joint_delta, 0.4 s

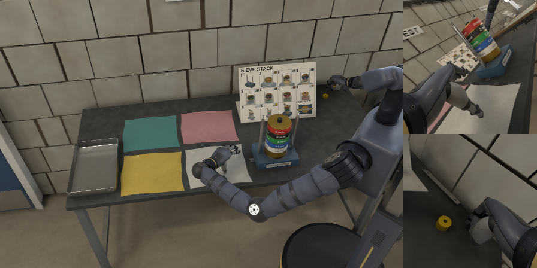R joints 47 76 -89 55 46 19 54, 530 -675 18, 42 -2 -91, 89 -17 42, 0, tips 21 44 80, 17 48 124, 6 43 75, -10 40 66, -22 39 60. L joints 38 36 -29 61 117 -84 -90, 552 205 78, 2 -57 -82, -3 82 -58, 96, tips 15 12 123, 21 -106 124, 4 -106 125, -13 -107 122, -28 -104 102. Torso joints 670. Base. Camera -143 1088 1324, 51 -51 -69, -73 -69 -3

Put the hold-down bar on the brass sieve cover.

R515505505524493474499500t500500500i500500500m500500500r500499500l500500500 L500500500499500500500500 B500500500
